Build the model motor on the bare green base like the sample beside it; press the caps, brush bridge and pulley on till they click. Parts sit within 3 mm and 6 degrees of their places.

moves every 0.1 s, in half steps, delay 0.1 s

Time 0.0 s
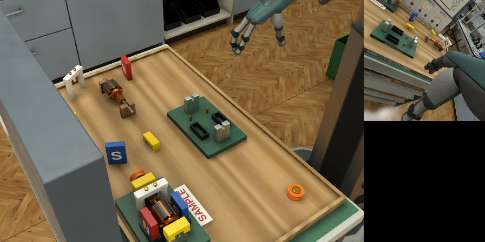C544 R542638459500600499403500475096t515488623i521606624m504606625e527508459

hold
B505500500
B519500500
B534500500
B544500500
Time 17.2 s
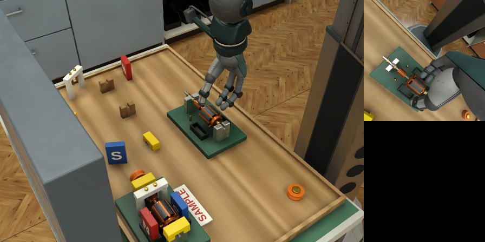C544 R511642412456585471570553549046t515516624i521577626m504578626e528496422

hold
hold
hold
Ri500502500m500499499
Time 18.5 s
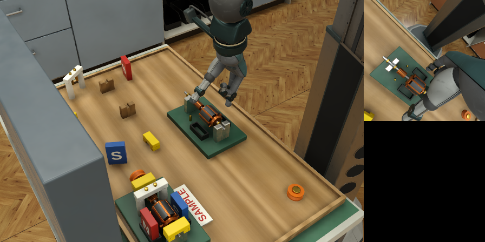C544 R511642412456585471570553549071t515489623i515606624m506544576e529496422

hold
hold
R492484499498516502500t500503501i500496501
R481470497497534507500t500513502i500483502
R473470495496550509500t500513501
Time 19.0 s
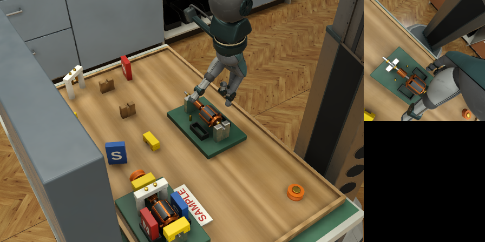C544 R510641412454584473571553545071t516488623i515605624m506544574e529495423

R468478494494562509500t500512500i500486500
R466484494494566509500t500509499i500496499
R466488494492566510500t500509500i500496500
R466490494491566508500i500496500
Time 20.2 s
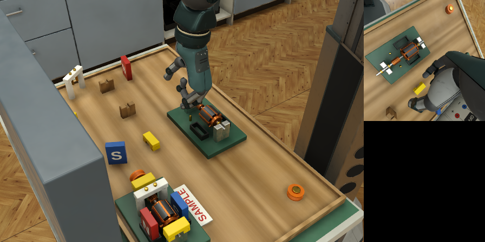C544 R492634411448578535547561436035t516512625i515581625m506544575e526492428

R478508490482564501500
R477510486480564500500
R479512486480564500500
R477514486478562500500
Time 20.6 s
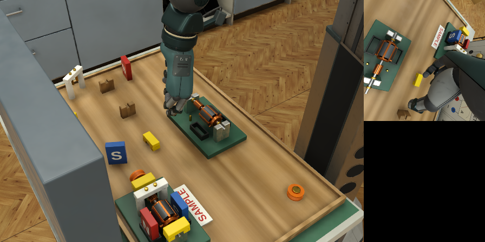C544 R487635409467583545510551414037t515511625i515583625m506544574e524495429

R477518484476562500500
R478522482475562498500
R478526482475560496500
R483536485477550498500
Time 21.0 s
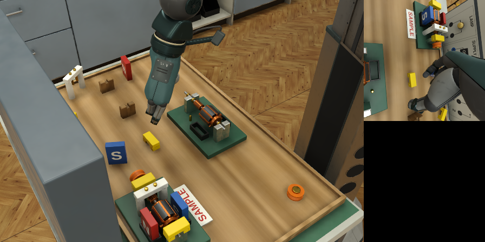C544 R482640405491591540463534413037t515511624i515583625m506544574e521499429

R486540488482538499500
R493528493489522498500
hold
hold
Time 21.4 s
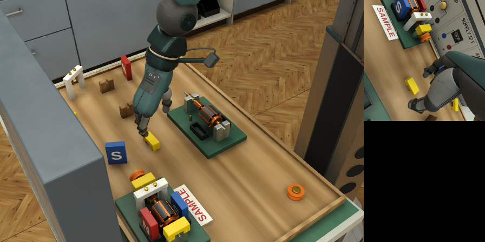C544 R480647402502596529441525423037t515511624i515583625m506544574e518507429

hold
hold
R501500506496508499500
R504502511493518497500
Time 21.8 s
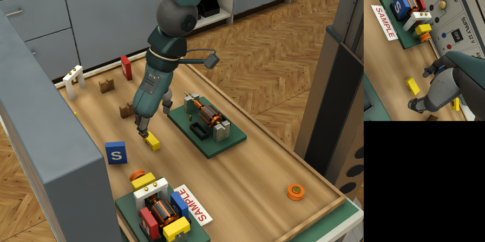C544 R480647402503596528440524424037t515511624i515583625m506544574e518507429

R509502517491526496500
R512502520489532494500
R510502523487536494500
R510504523488536492500
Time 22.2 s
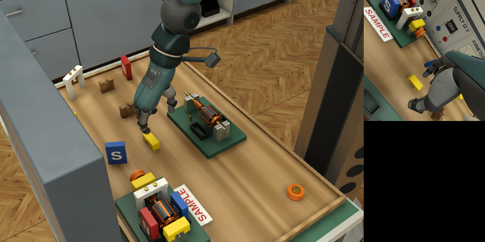C544 R482648405511597520427522435037t515511624i515583625m506544574e517506431

R510504523488534492500
R510502523487534494500
R508502521487534494500
R508504521489532494500
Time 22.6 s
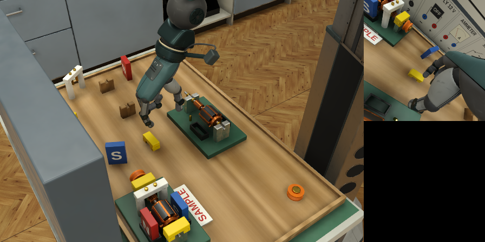C544 R485649409519598507414520454037t515511624i515583625m506544574e516506433

R507518517491526496500
R504532511493520497500
R501544506496510499500
R498544500
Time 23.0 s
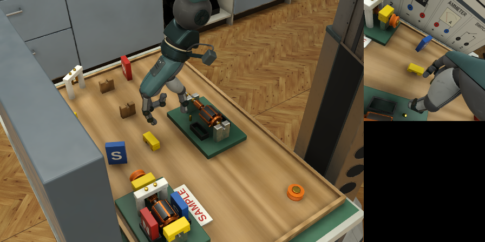C544 R486652412523597495407521471037t515511624i515583625m506544574e514509434

R487530494
R477514486
R474504480
R475500476
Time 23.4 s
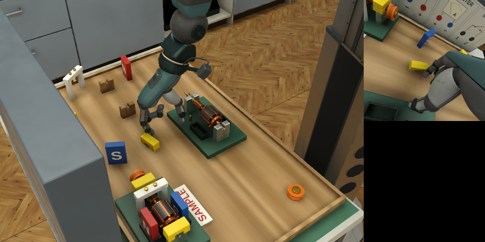C544 R484659411523597494406521472037t515511624i515583625m506544574e512516434

R480500471500500498500
R487496472498500498500
R493478483
R497462496496502503500
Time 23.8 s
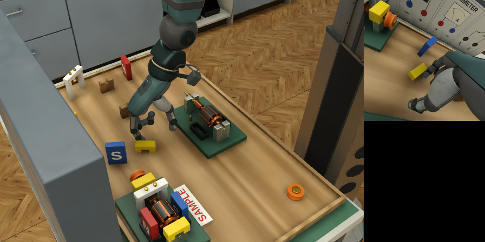C544 R479659405524597494407521471037t515511624i515583625m506544574e513517432

R496468499489510508500
R491482496484516511500
R488492492480518514500
R488496492480518514500
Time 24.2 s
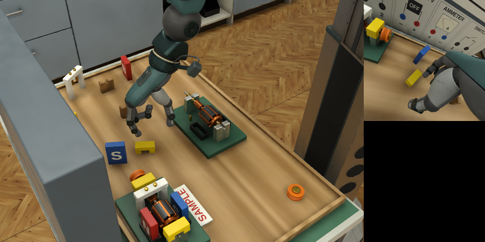C544 R478653404520597488405516475037t515511624i515583625m506544574e514513433

R489498494480516512500
R491498494480516512500
R493500495483512509500
R493500495489508506500
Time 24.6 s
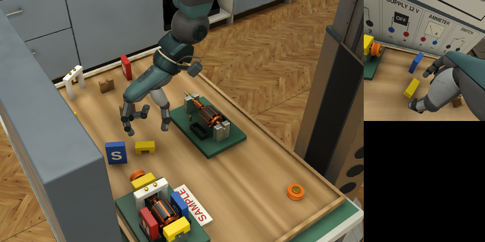C544 R475652401507595469401503487037t515511624i515583625m506544574e513516433

hold
hold
hold
R497512492496502499500t500504500i500496500
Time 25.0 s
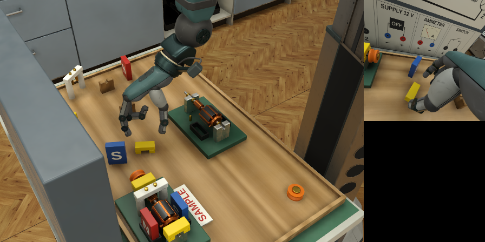C544 R474652400503593465400500491037t515511624i515583625m506544574e513517432

R494524487494506499500t501511499i501489499m500500498
R496530489494504499500t500505500i500495500m500500499
R499530496t500499500i499502500m500500501
R500528500m500500501
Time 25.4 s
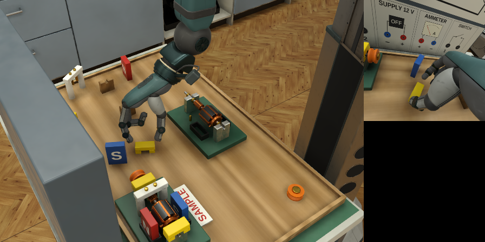C544 R473655398503592462400500493028t515516624i516576625m506544574e513522431

R500524502500500500500
R498514500i500501500
hold
R500500502
